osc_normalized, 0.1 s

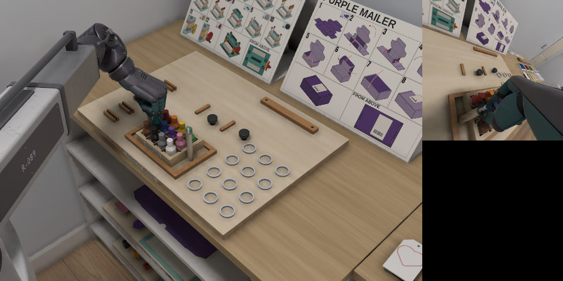R 490 494 99, -2 -3 -100, 84 -55 0, 0, tips 22 35 122, 21 60 122, 5 29 74, -9 31 82, -18 33 72. Base. Camera 232 -449 868, 30 68 -67, 91 -42 -3

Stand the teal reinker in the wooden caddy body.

[0.000, 0.001, -0.021, 0.000, 0.000, 0.000, 1.00, 0.000, 0.000, 0.000, 0.000, 0.000, 0.000, 0.000, 0.000, 0.000, 0.000, 0.000, 0.000, 0.000, 0.000, 0.000, 0.000, 0.000, 0.000]
